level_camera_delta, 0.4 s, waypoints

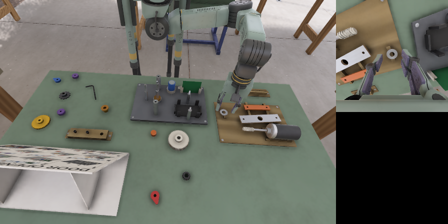R 256 520 424, 0 100 0, -93 0 38, 48. Base. Camera 1411, 3 80 60, 100 -4 0

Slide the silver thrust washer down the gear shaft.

R499523500500501500500
